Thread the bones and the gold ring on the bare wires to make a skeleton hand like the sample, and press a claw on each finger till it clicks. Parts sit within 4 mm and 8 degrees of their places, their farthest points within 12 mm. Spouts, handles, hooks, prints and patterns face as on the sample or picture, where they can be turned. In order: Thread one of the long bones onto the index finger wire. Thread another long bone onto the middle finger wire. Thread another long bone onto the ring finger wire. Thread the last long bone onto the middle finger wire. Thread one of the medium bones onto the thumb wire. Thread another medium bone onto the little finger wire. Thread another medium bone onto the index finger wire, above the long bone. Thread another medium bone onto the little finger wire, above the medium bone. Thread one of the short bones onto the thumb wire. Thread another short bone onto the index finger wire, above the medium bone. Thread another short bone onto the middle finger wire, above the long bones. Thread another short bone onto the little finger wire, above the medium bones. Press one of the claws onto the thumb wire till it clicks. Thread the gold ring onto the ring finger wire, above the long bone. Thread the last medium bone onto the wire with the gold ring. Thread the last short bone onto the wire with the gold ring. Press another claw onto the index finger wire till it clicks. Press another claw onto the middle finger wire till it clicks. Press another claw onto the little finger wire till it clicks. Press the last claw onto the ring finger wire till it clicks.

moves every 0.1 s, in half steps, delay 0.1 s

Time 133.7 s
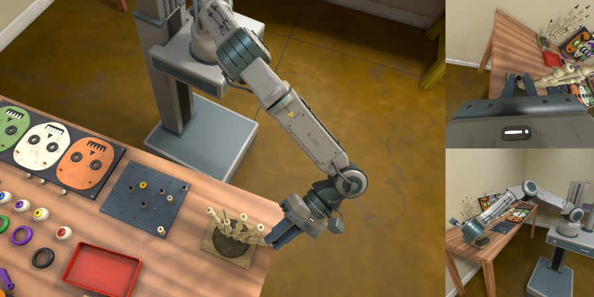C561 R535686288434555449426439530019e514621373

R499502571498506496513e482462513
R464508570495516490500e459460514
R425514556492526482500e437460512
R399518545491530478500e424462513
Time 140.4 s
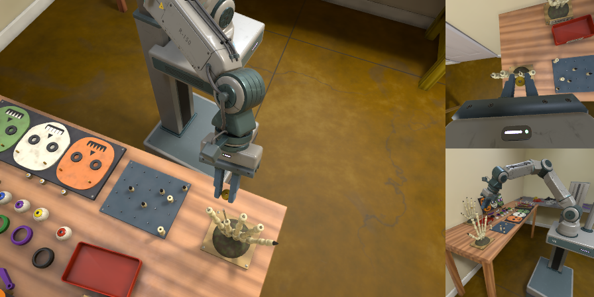C561 R506652304493585448408515536020e460588405

R489512471
R491520475499500501500
R497524486
R501522493
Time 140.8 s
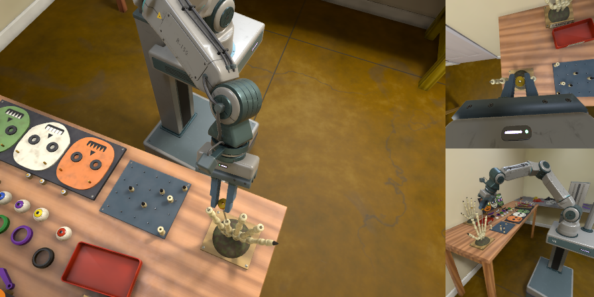C561 R504654299493585448408514536020e460591402

R504528498
R504538498e495512487
R507560498e497520480
R508576497e501524476
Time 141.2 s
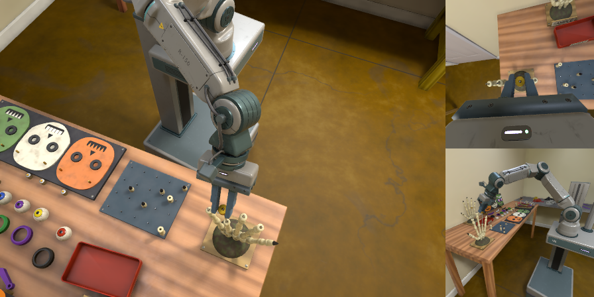C561 R505660298493585448408514536020e460593399

R510572495e504524476
R508558497e504520479
R506540500
R503526500
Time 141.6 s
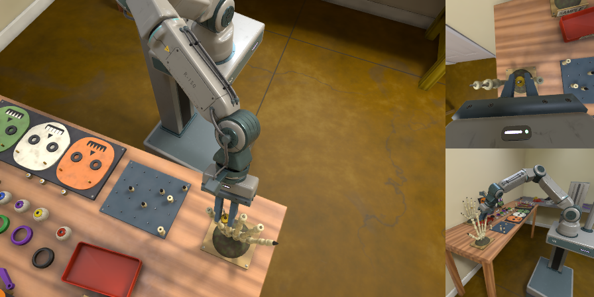C561 R507674297493585448408514536020e460597394

R503512500
hold
hold
hold
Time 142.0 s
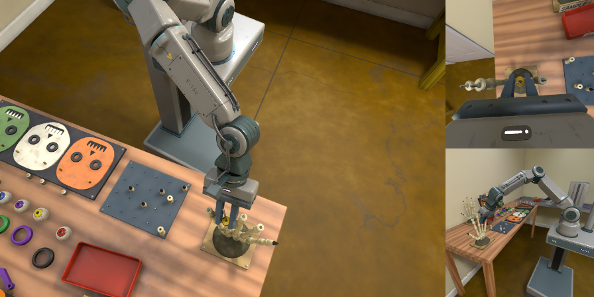C561 R507678297493585448408514536020e461598393

R500498500500500500510
R500498500500500500506
hold
R500500500
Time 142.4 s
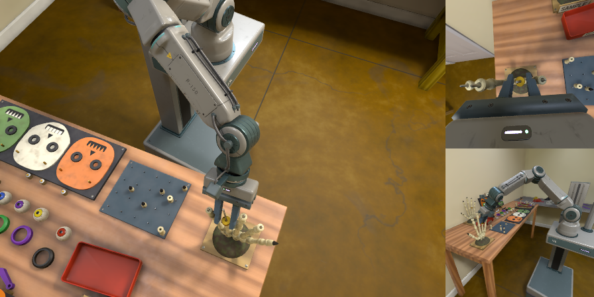C561 R507678297492585448408514536026e461598393

R500500503
R503500511
R509500525
R511502549499500501500
R503506569496500504500e500462538
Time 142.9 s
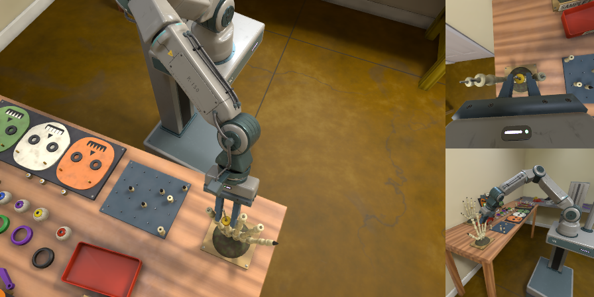C561 R508678300493585448408514536026e461597395

R468514566492500509500e493462545
R428524550490500513500e486468544
R403530529489502514500e480480536
R396530514488502516500e475494526
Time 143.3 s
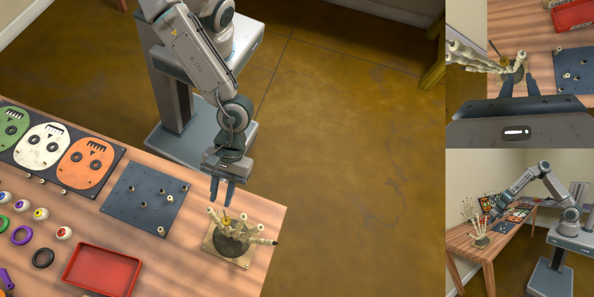C561 R502681312488581443407510535026e460589403

R394530499489502514500e471508514
R396530484489502514500e465520502
R406538471490502513500e461534485
R423550465493500510500e461548474
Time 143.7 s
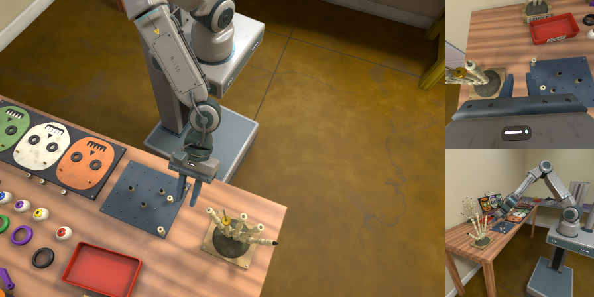C561 R480687312478575437407504536026e453590407

R447554466496500507500e467552468
R467552474e475550471
R484538482
R493526490
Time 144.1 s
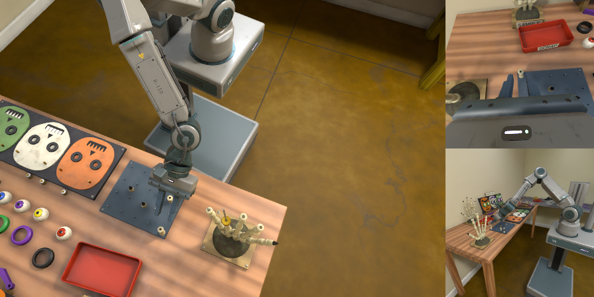C561 R467698305475571435407500536026e446600401

R498512496
hold
hold
hold
R500506494
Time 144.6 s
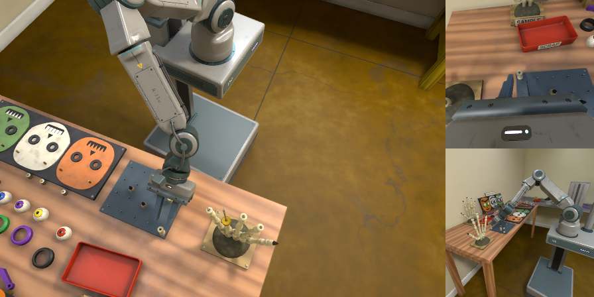C561 R466701304474571434407500536026e446603399

R495512487
R494520480
R494524478497500500500
R495520482
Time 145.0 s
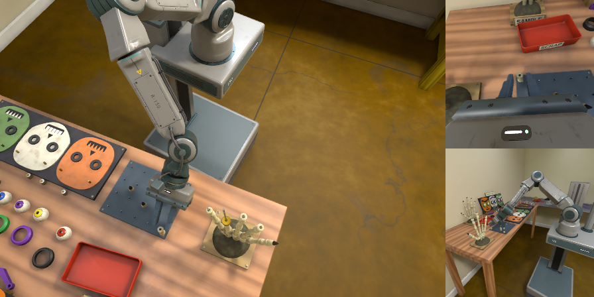C561 R466704301474571434407500536026e445606397

R495514487
R497506494
hold
hold
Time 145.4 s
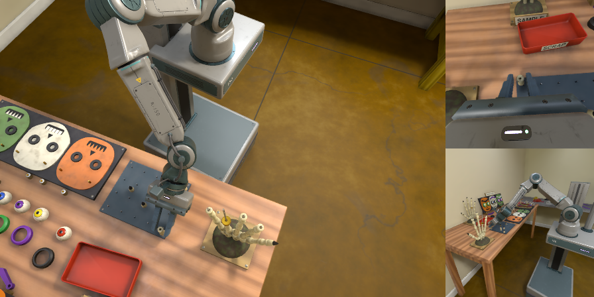C561 R465707298475570434407500536026e445609395

R500498500500500500474
hold
hold
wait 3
R500488500
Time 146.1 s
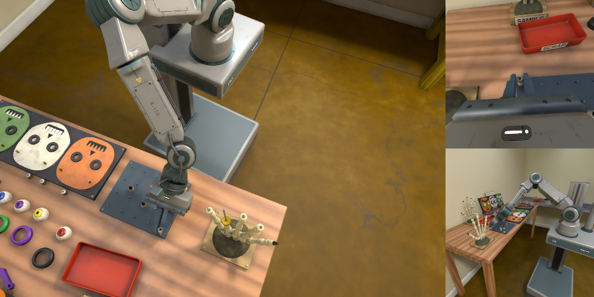C561 R465707298475570434407500536015e445609395

R500472500e503482511
R503444503e510462521
R510422507e521444531
R527408512500500497500e531434537
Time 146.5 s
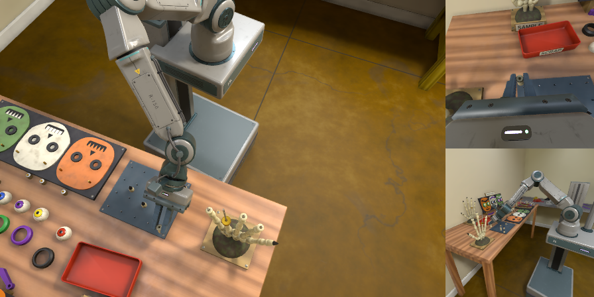C561 R465699299474570434407500536015e446605397

R542406520e537434543
R553410525498500496500e539436543
R564416531497500494500e542440543
R569422532497500494500e542444543
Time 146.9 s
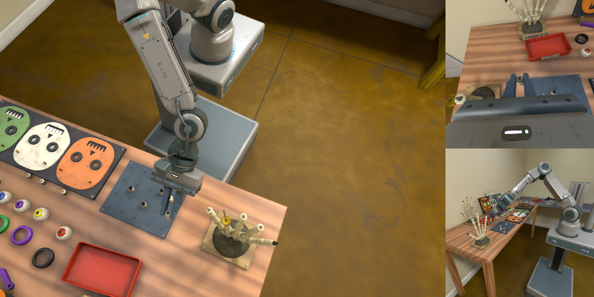C561 R474680303476570433407503536015e453591406

R572424532500500494500e542450543
R571420526500500494500e544454541
R573420522497500494500e541460539
R572422511496500493500e536472529
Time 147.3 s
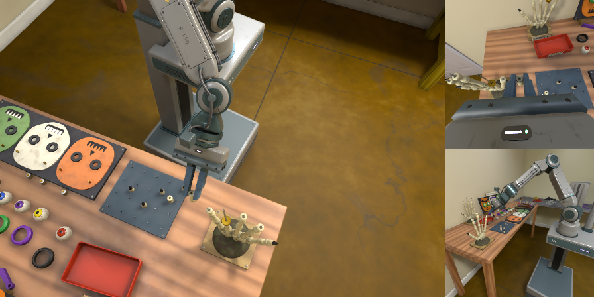C561 R489663310479570432407507536015e462580415

R571428498498500493500e529482516
R561438488498500493500e521492501
R549450483497500494500e514498494
R531468485
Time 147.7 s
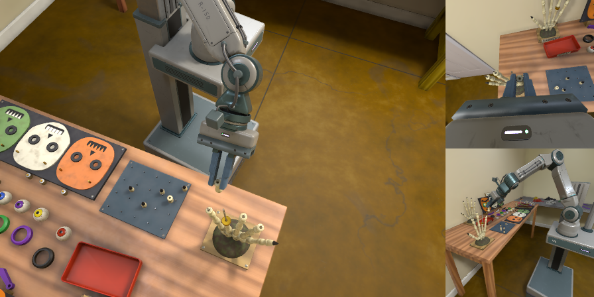C561 R503649310482570431408512536015e468576419

R521480490
R508490494499500499500
hold
hold
